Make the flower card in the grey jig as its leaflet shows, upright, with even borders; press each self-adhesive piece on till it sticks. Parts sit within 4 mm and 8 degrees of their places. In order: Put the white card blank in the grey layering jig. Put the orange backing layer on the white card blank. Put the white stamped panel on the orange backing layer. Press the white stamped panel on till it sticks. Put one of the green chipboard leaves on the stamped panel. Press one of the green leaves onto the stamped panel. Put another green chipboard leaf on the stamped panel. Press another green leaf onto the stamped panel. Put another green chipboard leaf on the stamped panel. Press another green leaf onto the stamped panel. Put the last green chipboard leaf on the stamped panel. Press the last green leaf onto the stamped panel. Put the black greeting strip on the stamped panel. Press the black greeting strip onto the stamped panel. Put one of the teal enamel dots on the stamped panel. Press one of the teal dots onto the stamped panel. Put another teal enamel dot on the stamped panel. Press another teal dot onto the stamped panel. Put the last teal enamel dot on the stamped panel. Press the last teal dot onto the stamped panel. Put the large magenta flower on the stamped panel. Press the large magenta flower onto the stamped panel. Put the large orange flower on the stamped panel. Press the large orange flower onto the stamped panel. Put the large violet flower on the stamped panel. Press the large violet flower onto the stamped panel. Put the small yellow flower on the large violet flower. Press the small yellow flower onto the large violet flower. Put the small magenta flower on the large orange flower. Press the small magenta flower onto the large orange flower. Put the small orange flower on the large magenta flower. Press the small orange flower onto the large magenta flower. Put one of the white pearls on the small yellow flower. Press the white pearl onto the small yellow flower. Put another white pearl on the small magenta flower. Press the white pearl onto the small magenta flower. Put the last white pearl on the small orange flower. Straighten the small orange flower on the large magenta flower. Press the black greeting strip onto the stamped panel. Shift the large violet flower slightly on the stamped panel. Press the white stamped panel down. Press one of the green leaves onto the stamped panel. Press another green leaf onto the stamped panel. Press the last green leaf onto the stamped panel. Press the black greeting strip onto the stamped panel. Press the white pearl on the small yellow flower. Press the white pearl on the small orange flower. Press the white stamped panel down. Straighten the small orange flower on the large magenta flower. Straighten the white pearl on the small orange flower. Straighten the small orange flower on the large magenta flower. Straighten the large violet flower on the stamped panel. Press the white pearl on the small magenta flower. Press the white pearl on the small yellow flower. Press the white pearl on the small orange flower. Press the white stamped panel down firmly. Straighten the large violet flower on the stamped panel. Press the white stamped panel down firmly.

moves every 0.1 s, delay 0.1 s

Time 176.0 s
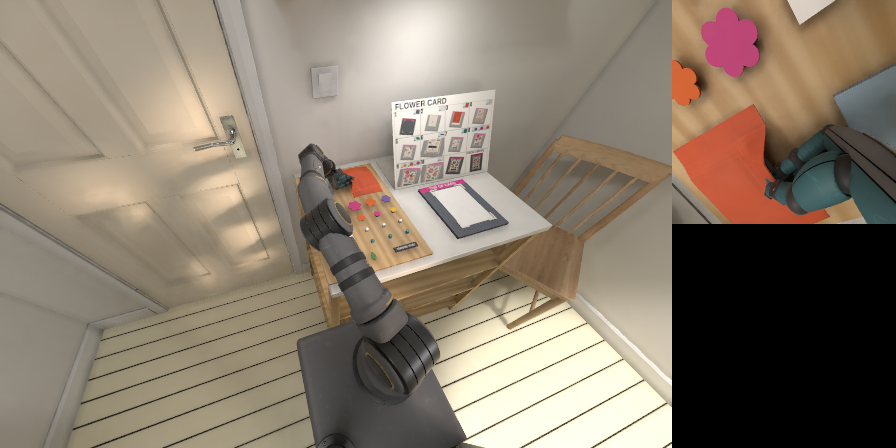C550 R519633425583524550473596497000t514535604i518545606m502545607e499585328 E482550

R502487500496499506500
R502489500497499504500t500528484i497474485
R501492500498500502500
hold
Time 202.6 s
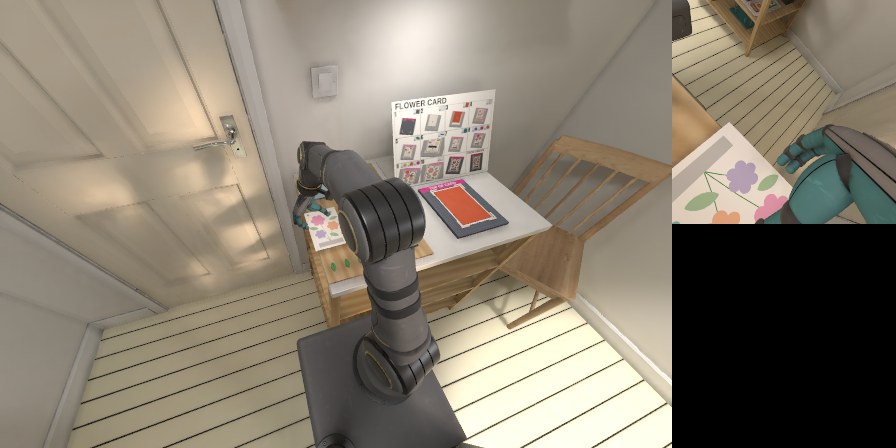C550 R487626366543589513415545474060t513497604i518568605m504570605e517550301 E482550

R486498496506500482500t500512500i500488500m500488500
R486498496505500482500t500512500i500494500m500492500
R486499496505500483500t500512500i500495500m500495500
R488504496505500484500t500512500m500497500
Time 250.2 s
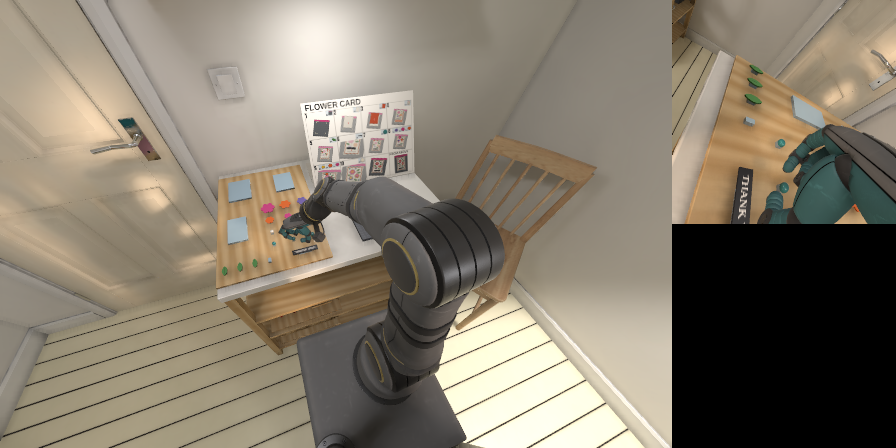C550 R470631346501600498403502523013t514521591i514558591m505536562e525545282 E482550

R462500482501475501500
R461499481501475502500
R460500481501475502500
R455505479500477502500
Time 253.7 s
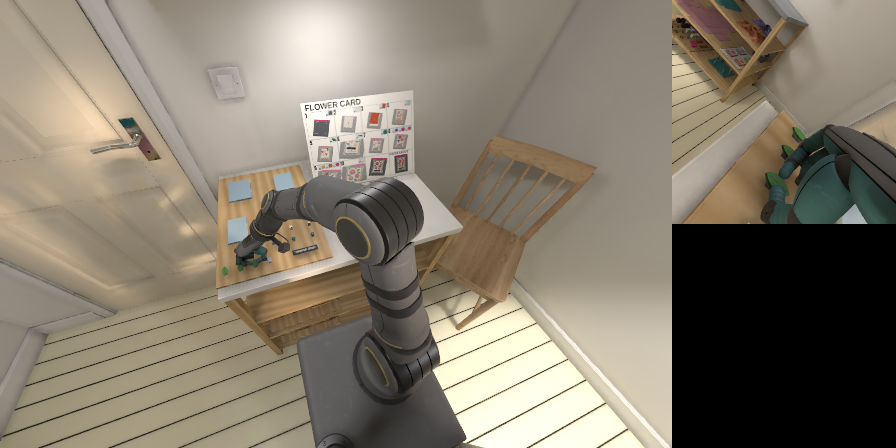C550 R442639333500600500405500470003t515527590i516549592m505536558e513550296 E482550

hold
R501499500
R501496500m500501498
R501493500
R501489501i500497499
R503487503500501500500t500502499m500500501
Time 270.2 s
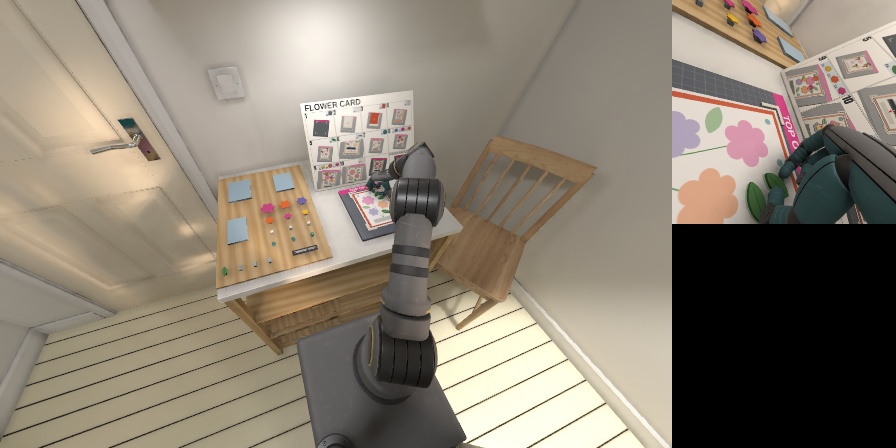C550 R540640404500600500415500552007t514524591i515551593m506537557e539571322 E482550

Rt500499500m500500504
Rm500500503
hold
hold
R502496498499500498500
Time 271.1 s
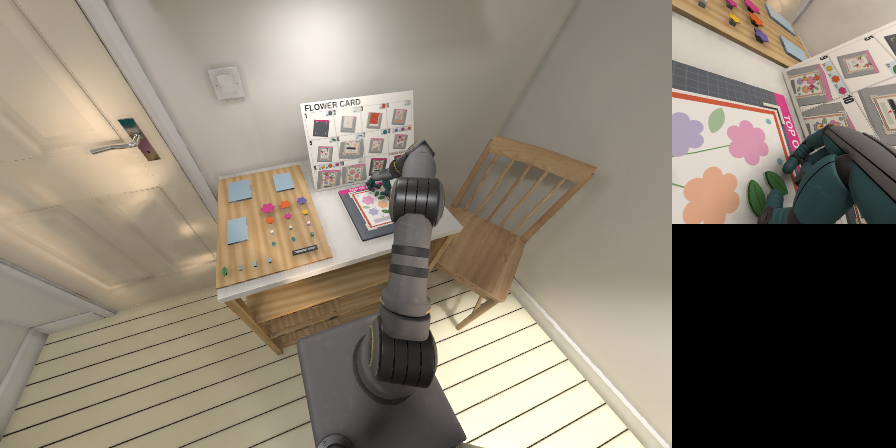C550 R540639403502600499415502552011t514522591i514556592m506536562e538570321 E482550

R505507497
R502506499
hold
hold
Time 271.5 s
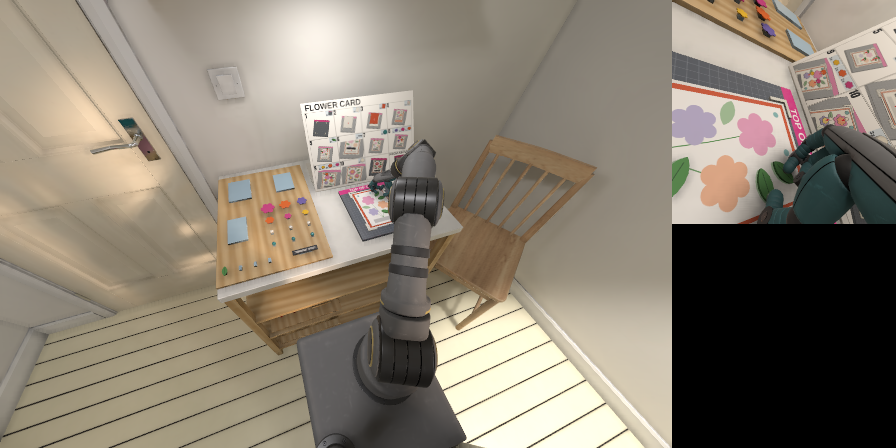C550 R541639404507600496415508552011t514522591i514556591m506536562e536570324 E482550

R495489496t500498500i500502501
R488476491500501499500
R474471483500508500500t500499500i500502501
R463476475501515500500
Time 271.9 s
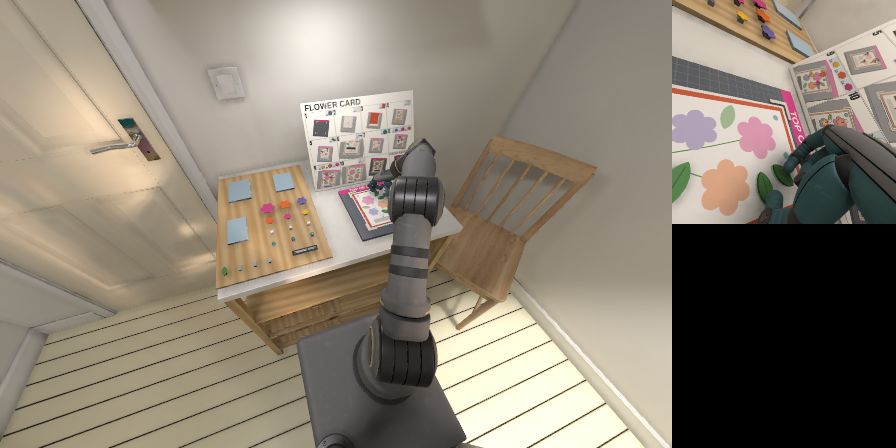C550 R542637400507600496415508552013t514521591i514558591m506536562e537568320 E482550

R457486471501521500500i499500500
R455494470501524500500i500499500
R455498470501526500500
R456499470501526500500
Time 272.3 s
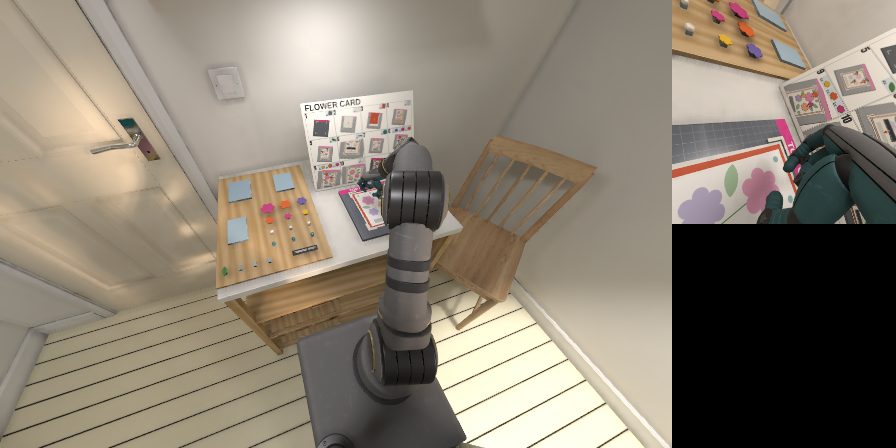C550 R530632392507600496427508568013t514521591i514558592m506536562e530557308 E482550

R456499470501527500500
R457499470501527500500
R456500470501526500500
R456500471501526500500
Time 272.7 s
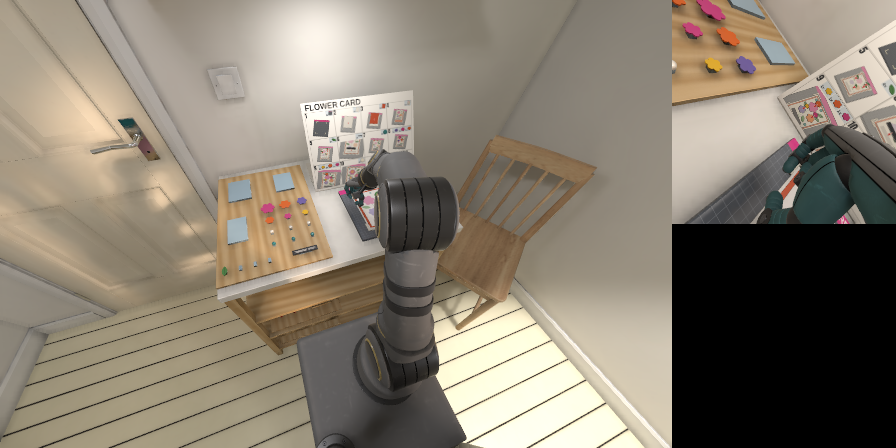C550 R514631385506600495450507586013t514521591i514557592m506536562e524549296 E482550

R455499471501526501500
R455499472501526501500
R455499472502527501500
R456499472502527501500
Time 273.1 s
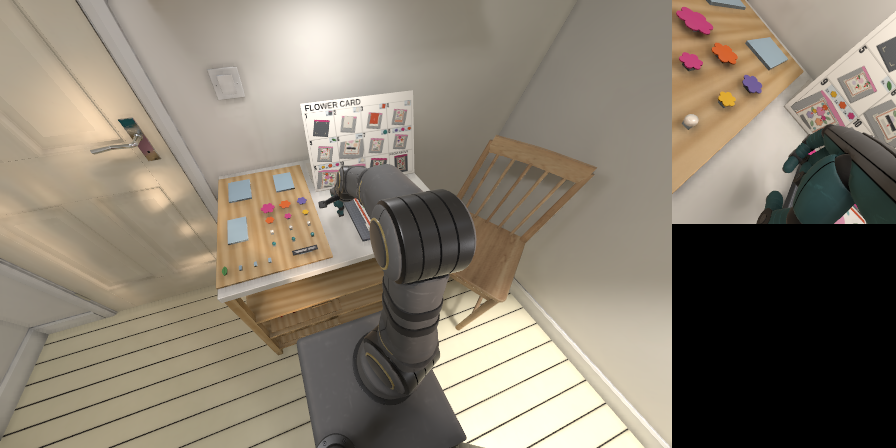C550 R500631376504600494476507597013t514521591i514557592m506536562e522546286 E482550

R456499472502527500500
R457498473503527500500
R457499473503527500500
R456499473503528500500
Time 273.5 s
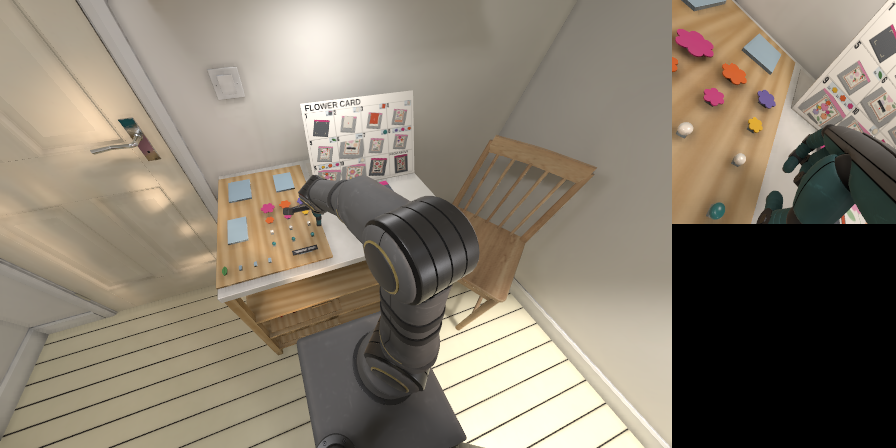C550 R488631368503600494500506600013t514521591i514557592m506536562e520545283 E482550

R456499472502528500500e470506497
R456499471501527500500e466509497
R457499471501527500500
R457500471501527500500
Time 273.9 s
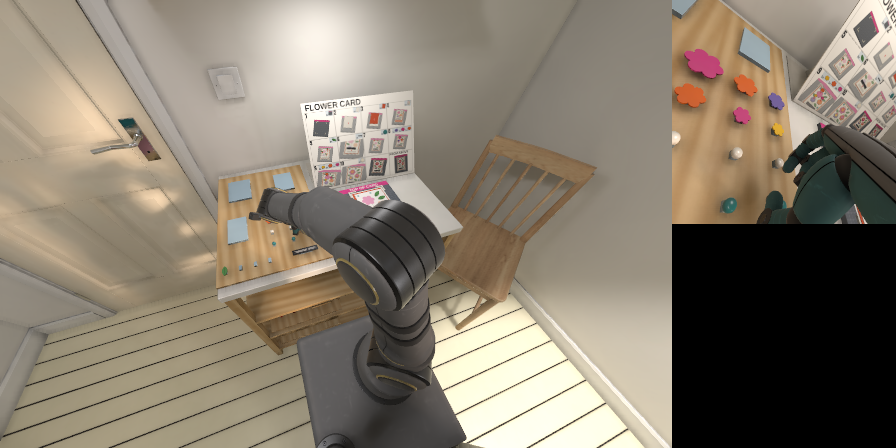C550 R472630358501600496533503594013t514521591i514557592m506536562e512547282 E482550

R456500471501527500500
R456500471501526500500
R456500470501526500500
R456500470501526500500
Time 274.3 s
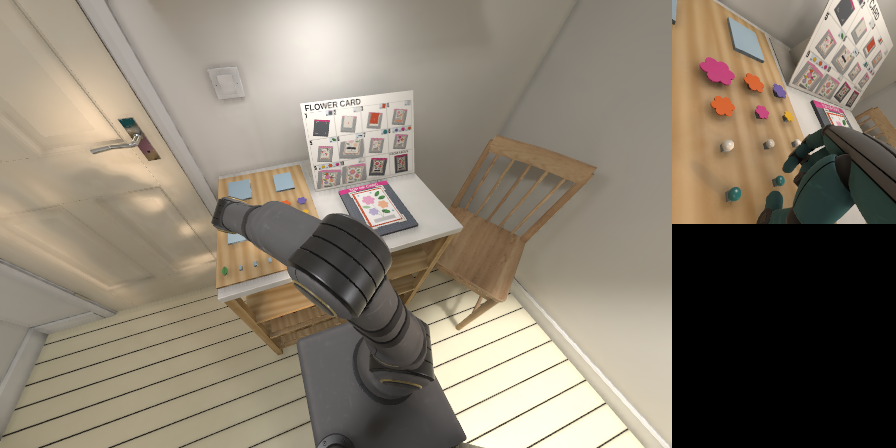C550 R458630349500600497559502581013t514521591i514557592m506536562e500551281 E482550

R456501470501526500500
R457501471501526500500
R457501471501526500500
R456501470501526500500
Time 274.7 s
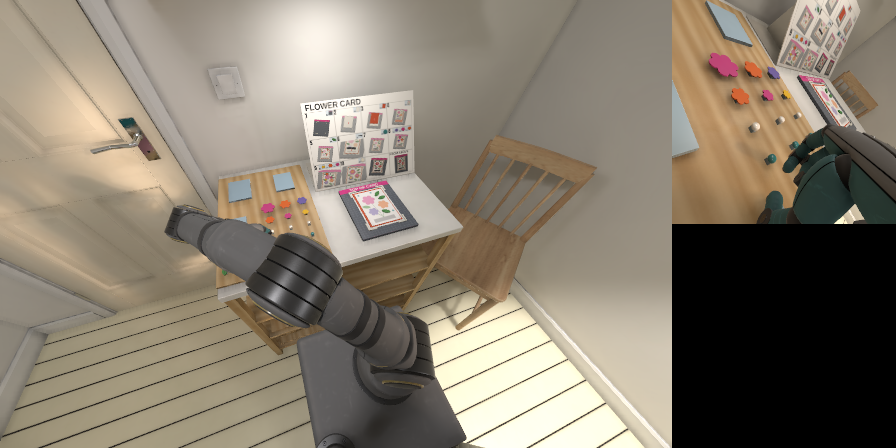C550 R444630340500600499580501560013t514521591i514557592m506536562e487559281 E482550

R452506468501524500500
R452511467500521500500
R464511475500514500500
R479507485
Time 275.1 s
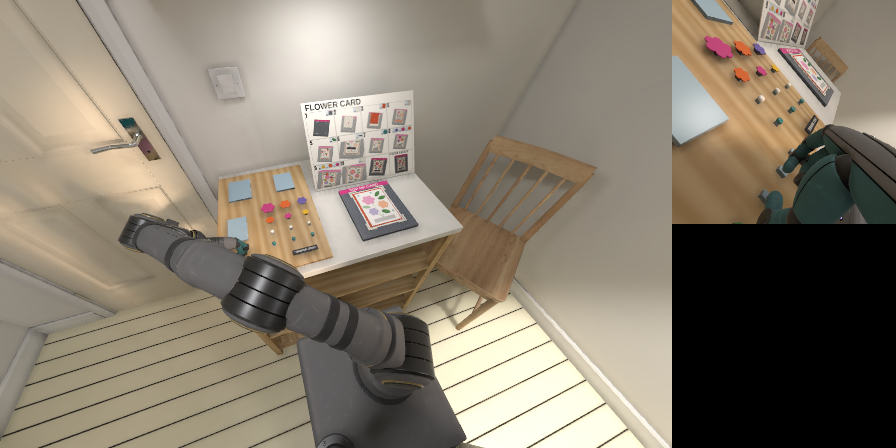C550 R429632330500600501593499537013t514521591i514557592m506536562e475573283 E482550

hold
hold
hold
R501500501
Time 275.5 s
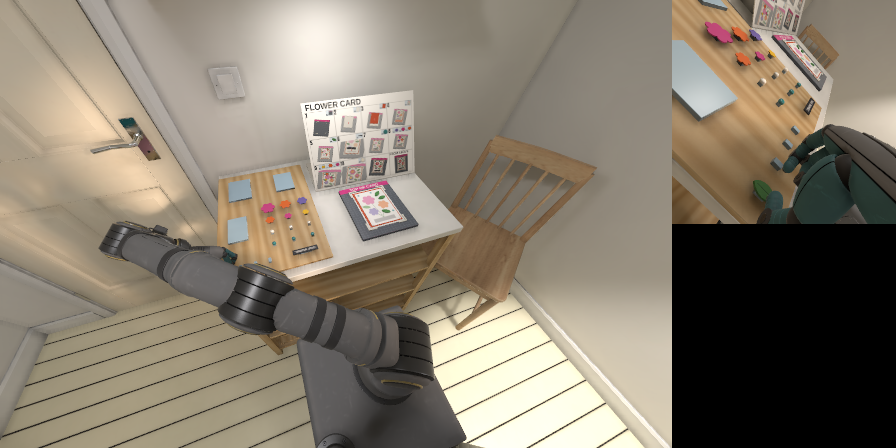C550 R424633326501600501595499531013t514521591i514557592m506536562e471580284 E482550

R501501501
R501507502
R501514502
R501516502
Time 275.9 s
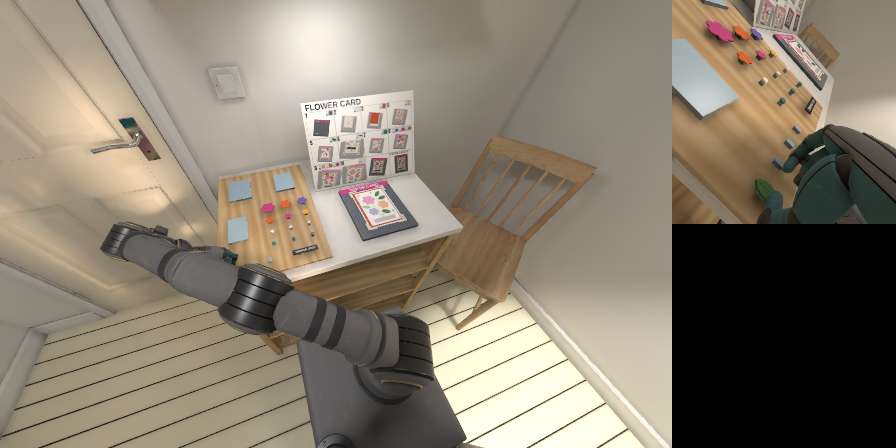C550 R424635326500600500595500531013t514521591i514557592m506536562e471580284 E482550

R501514501
hold
R501504501
hold
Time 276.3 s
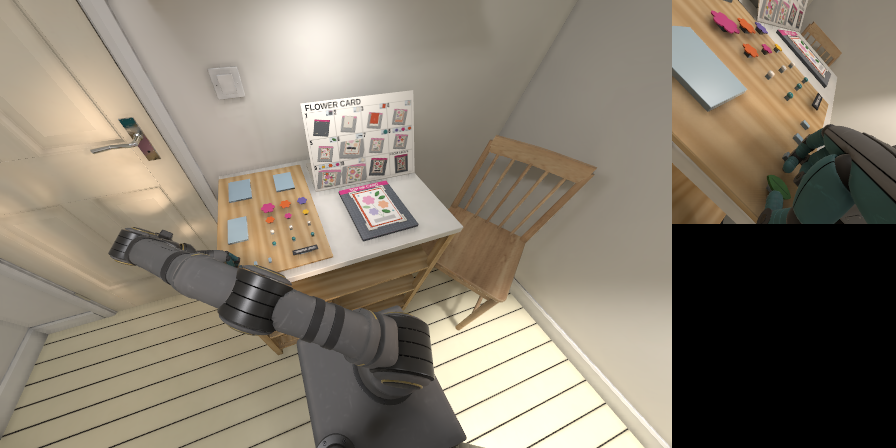C550 R424639326500600500595499531013t514521591i514557592m506536562e471581284 E482550

Rt500503500i500497500
Rt500505500i500495500
hold
Ri500495500
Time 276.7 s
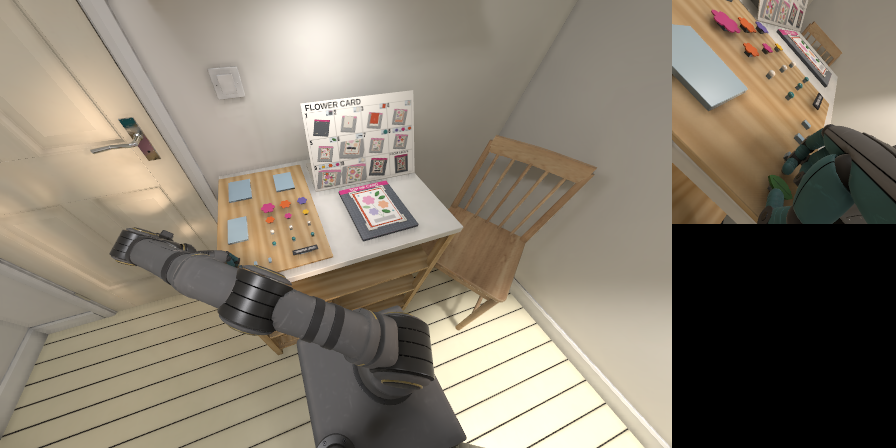C550 R424639327500600500595500531009t514524591i515554592m506536562e471581284 E482550

Rt500502500i500495500
Rt500497500i501495500
Ri501495500
Ri501495500
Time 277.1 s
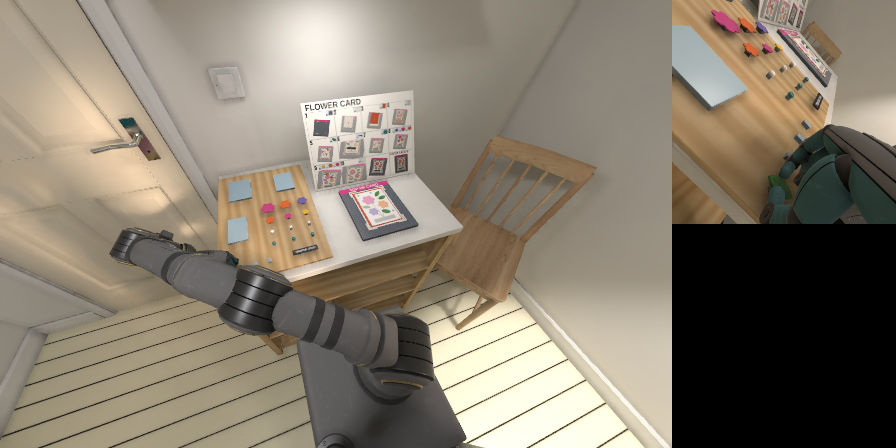C550 R424639327500600500595500531005t514525591i515549592m506536562e471581284 E482550

Ri500497500
Rt500503499i500498498
Rt500505498i500497497m500500498
Ri501497497m500500497
Rt501504499i501496498
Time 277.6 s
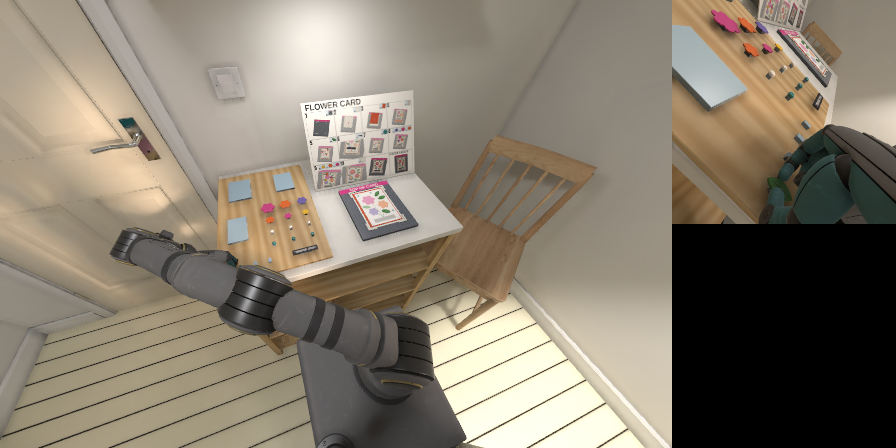C550 R424639327500600500595500531004t514524590i515547592m506536561e471581284 E482550

Rm500500497
Rm500500497
hold
hold
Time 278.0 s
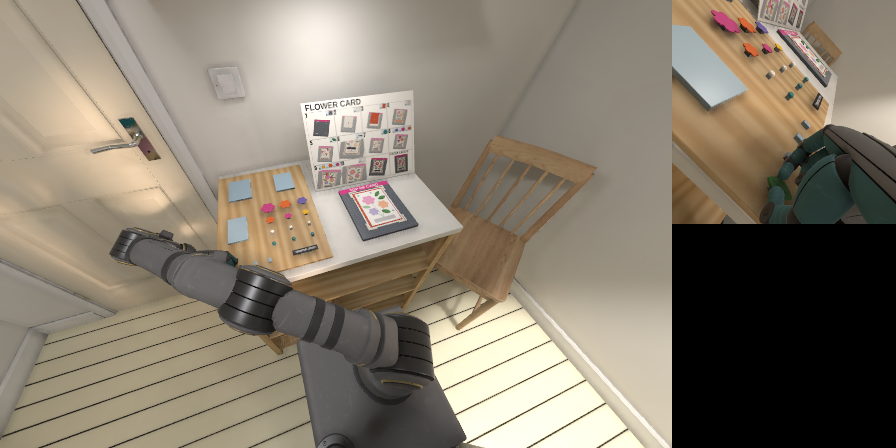C550 R424639327500600500595500531004t515525591i516547592m506536558e471581284 E482550

R501496500t500503498m500500498
R501492500
R501488501
R504486503500499500500
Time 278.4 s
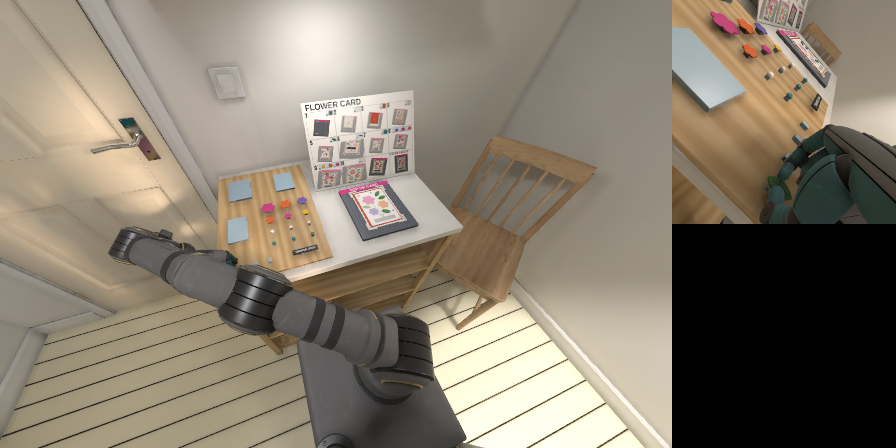C550 R424638326500600500595500531004t515525591i516547592m506536555e471581284 E482550

R520484513500496500500
R539482524500491500500
R555485533500485500500
R563491538500480500500
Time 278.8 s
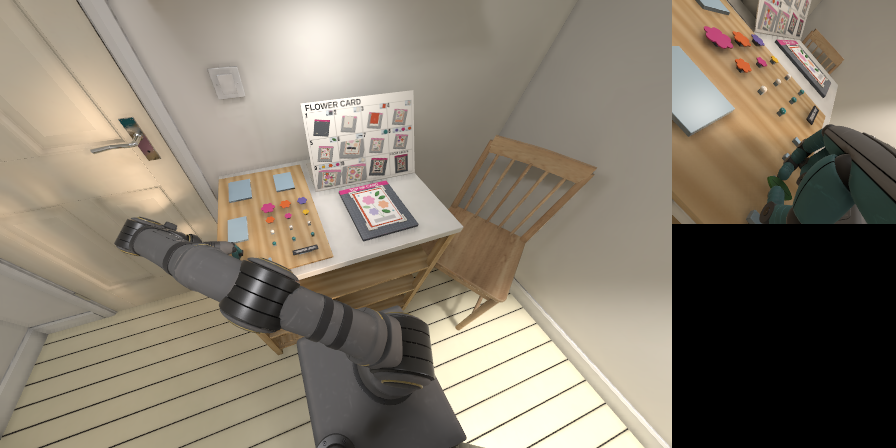C550 R431633331500600501593500536004t515525591i516547592m506536555e474575283 E482550

R566497539500477500500
R568499540500476500500
R568500540500475499500
R568500540500475499500
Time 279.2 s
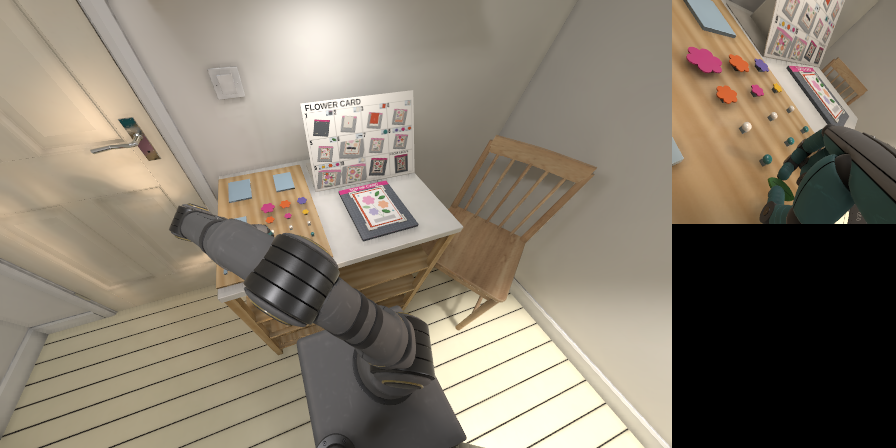C550 R451631343499600501582500557003t515526591i516547592m506536555e488559282 E482550

R567500540500475499500
R567500540500475500500
R567500540500475500500
R567500540500475500500
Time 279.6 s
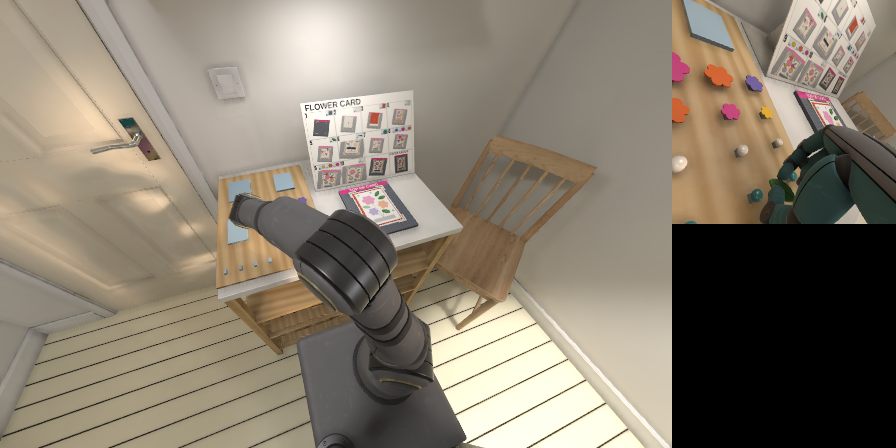C550 R472631356500600500564500577003t515526590i516547592m506536555e503550282 E482550

R567500540500475500500
R567500540500475500500
R567500540500476500500
R567500540500476500500
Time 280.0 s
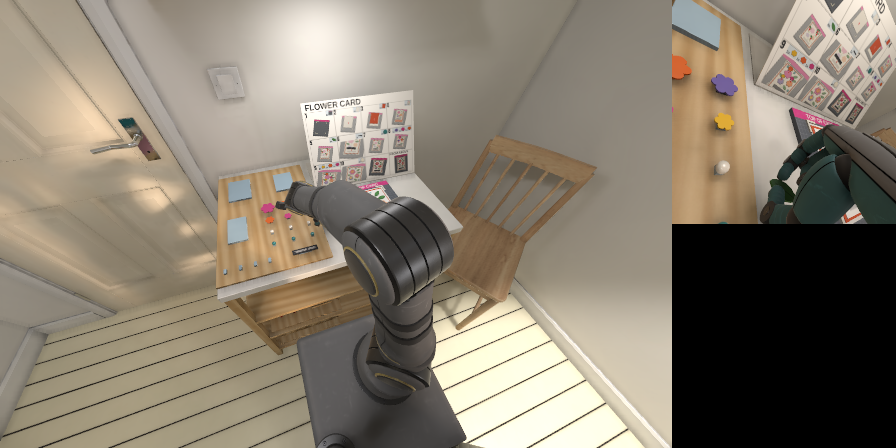C550 R492632369500600499540501592003t515526590i516547592m506536555e515546283 E482550

R565500539501476500500
R564499538501477500500t500504499i501495498m500501499
R563504539502479499500
R563510539502483499500t500500501i499502502m500500504
